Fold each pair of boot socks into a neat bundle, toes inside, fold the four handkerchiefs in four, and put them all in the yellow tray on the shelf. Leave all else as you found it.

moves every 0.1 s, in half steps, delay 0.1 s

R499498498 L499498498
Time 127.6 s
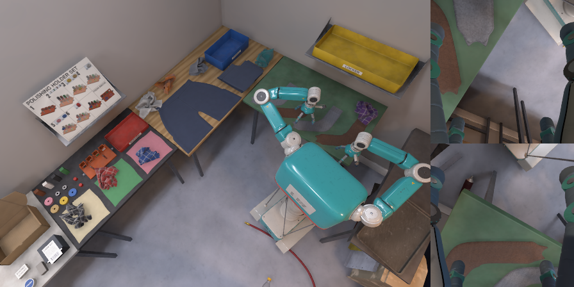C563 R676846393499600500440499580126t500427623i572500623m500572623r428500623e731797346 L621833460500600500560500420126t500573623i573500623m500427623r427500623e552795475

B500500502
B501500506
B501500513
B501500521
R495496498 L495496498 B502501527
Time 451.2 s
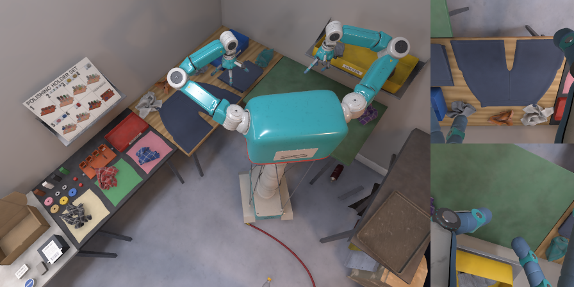C563 R624746483501600500455500590032t500477623i594500610m500523623r404500609e692710465 L504745476500600500506500400120t500567623i596500608m500433623r404500608e443713444

hold
hold
hold
hold
hold
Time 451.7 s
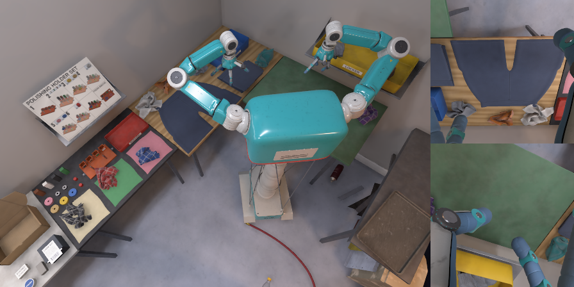C563 R624746483501600500455500590032t500477623i594500610m500523623r404500609e692710465 L504745476500600500506500400120t500567623i596500608m500433623r404500608e443713444

hold
hold
hold
B501500504
B502500511
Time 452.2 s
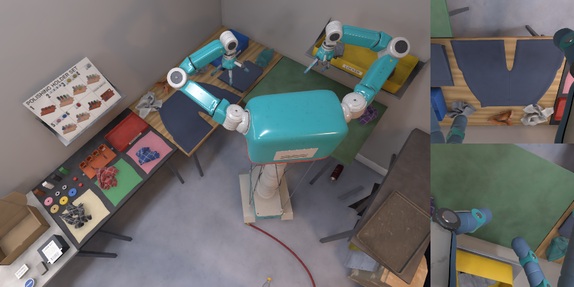C563 R624746483501600500455500590032t500477623i594500610m500523623r404500609e692710465 L504745476500600500506500400120t500567623i596500608m500433623r404500608e443713444

B504500522
B505501532
L498498496 B507502538
R498498501 B508503544
B510504550
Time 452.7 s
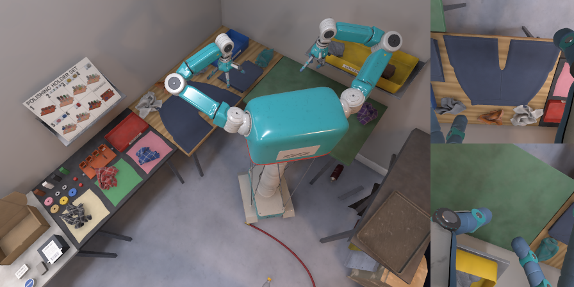C563 R617746489500600501448500585032t500477623i594500610m500523623r404500609e686710478 L498745471500600500515500401120t500567623i596500608m500433623r404500608e440713435

L498498501 B511506556
B512507559
R497498499 B513510559
B513512561
B514514562
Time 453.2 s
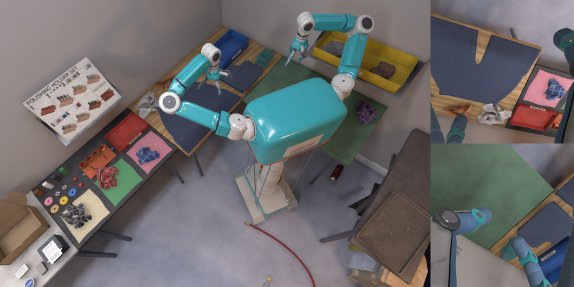C563 R593746504500600501428500569032t500477623i594500610m500523623r404500609e662710510 L483745457500600500539500408120t500567623i596500608m500433623r404500608e435713407

B514516561
L499498498 B514518561
B513521561
B513523560
B512525557
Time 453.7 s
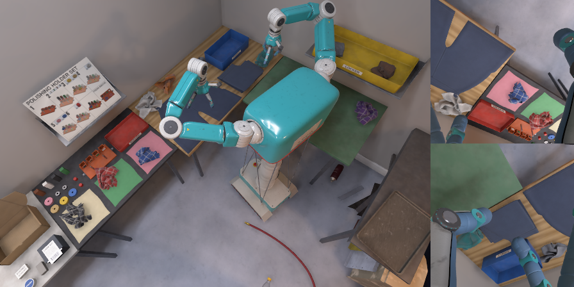C563 R563746514500600501412500547032t500477623i594500610m500523623r404500609e624710541 L470745439500600500562500422120t500567623i596500608m500433623r404500608e439713375

B511528554
B511530550
B510533545
B509535539
B508537531
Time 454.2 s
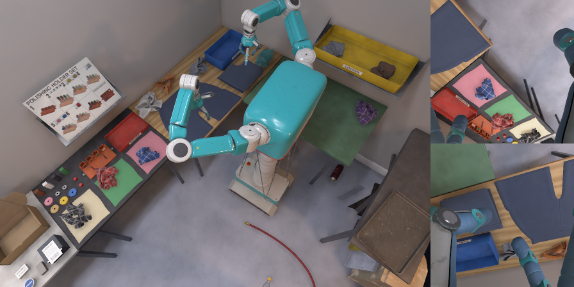C563 R529746516500600501402500519032t500477623i594500610m500523623r404500609e584710559 L462745416500600500583500444120t500567623i596500608m500433623r404500608e450713349

B507539523
B507540515
L503496501 B507541513
L504496498 B507542510
B507543503
